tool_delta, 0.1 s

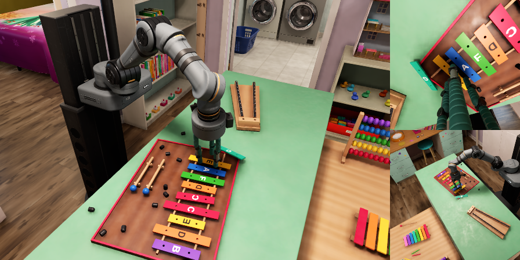R 59 621 709, 6 98 17, -32 18 -93, 47. Base. Camera 665, 1 58 81, 100 -2 0

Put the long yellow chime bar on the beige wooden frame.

R500501505506500500500 B500500500
